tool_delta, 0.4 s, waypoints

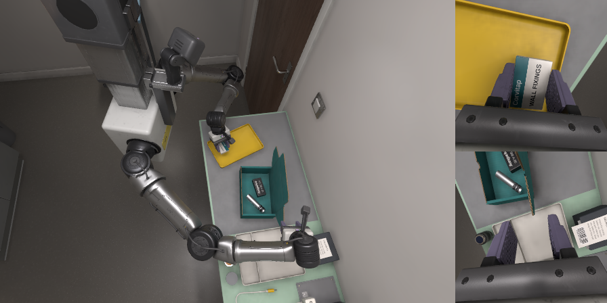R 285 940 128, 1 86 52, 100 -1 -1, 45. L 39 1156 556, 21 90 -38, -88 0 -48, 45. Base. Camera 1220, 5 91 41, 100 -6 0

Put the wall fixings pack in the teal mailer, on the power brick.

R500500500500500500500 L510500481500500500494 B500500500
